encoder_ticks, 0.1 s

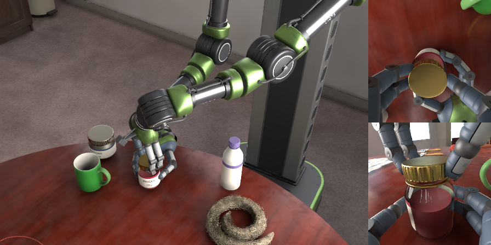R joints 9 -1 81 88 -64 -3, 634 -152 42, 96 26 -14, 26 -96 0, 53, tips 0 -34 144, 12 36 146, -12 36 146. L joints -28 52 40 39 -89 94, 640 -155 96, 0 1 -100, -41 -91 -1, 43, tips 0 29 144, 12 -30 146, -12 -31 147. Torso joints 566. Camera 1340 385 950, -66 -40 -63, -51 86 0
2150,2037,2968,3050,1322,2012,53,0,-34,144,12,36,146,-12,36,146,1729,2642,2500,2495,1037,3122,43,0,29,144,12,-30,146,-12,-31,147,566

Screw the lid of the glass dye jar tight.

2165,2048,2957,3043,1278,2009,39,0,-3,134,12,7,138,-12,7,138,1730,2709,2371,2496,994,2971,30,0,30,144,12,-31,146,-12,-32,147,566
